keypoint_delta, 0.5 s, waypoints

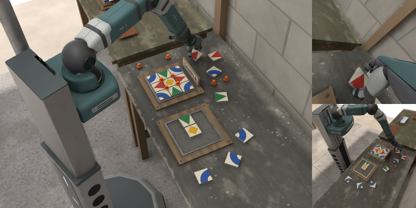R 103 1286 1462, 2 100 -1, 64 -1 77, 34, tips 16 13 124, 15 79 125, 6 45 63. Base. Camera 1340, -6 75 66, 100 7 0

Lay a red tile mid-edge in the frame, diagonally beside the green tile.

R502456389521501513505498485t500511499i501489499m500500500 B500500500
